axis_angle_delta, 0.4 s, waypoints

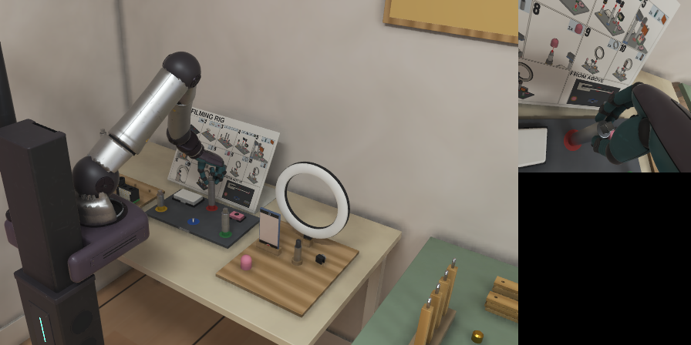R 570 55 867, 0 0 -100, 88 -47 0, 18, tips 15 29 124, 24 62 125, 6 63 125, -10 40 60, -21 40 54. Base. Camera -679 -1016 1781, 72 50 -47, 58 -81 2

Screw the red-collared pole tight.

position: 0.1 0.0 0.0; rotation: 0.00 0.00 -1.00 47.0; gripper: 0.2; thumb: 0.2 1.8 -0.5; index: -0.1 -0.8 -0.2; middle: -0.1 -0.8 -0.3; ring: 0.0 0.1 -0.3; little: 0.0 0.1 -0.3
base: 0.0 0.0 0.0
